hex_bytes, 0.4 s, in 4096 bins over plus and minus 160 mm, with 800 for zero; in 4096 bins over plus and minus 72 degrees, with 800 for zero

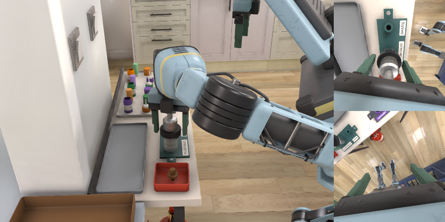R 221 346 1061, 0 100 0, 34 0 94, 110. L -7 544 855, 0 100 0, 97 0 -24, 73. Base. Camera 1477, -2 49 87, 100 3 0

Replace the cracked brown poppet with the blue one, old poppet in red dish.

8008008008008008000007FE8008028027FF72156A800800800
